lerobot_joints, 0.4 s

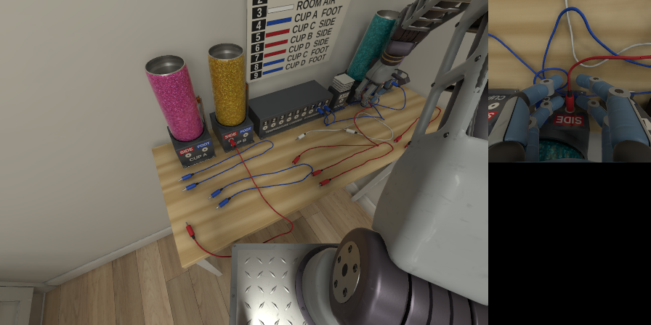R joints 24 47 77 -2 51 -139, 931 -294 47, 8 -6 -99, -43 90 -9, 18, tips 19 -17 147, 18 17 146, -18 17 147, -18 -17 147. Torso joints 353. Base. Head 0 55. Camera 304 190 493, 58 0 -82, 0 -100 0
{"j1.pos": 24.5, "j2.pos": 46.8, "j3.pos": 77.1, "j4.pos": -2.0, "j5.pos": 50.6, "j6.pos": -139.0, "grip.pos": 14, "thumb_x.pos": 18.7, "thumb_y.pos": -17.0, "thumb_z.pos": 146.6, "index_x.pos": 18.4, "index_y.pos": 17.0, "index_z.pos": 146.4, "middle_x.pos": -18.4, "middle_y.pos": 17.5, "middle_z.pos": 146.8, "ring_x.pos": -18.4, "ring_y.pos": -17.4, "ring_z.pos": 146.9, "t1.pos": 352.6, "forward.pos": 0.0, "left.pos": 0.0, "turn_left.pos": 0.0, "pan.pos": 0.0, "tilt.pos": 54.8}

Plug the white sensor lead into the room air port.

{"j1.pos": 25.1, "j2.pos": 40.9, "j3.pos": 83.7, "j4.pos": -1.2, "j5.pos": 50.7, "j6.pos": -145.4, "grip.pos": 17, "thumb_x.pos": 18.7, "thumb_y.pos": -19.6, "thumb_z.pos": 146.6, "index_x.pos": 18.4, "index_y.pos": 18.9, "index_z.pos": 146.6, "middle_x.pos": -18.4, "middle_y.pos": 19.0, "middle_z.pos": 146.8, "ring_x.pos": -18.4, "ring_y.pos": -19.0, "ring_z.pos": 146.9, "t1.pos": 352.6, "forward.pos": 0.0, "left.pos": 0.0, "turn_left.pos": 0.0, "pan.pos": 0.0, "tilt.pos": 54.8}
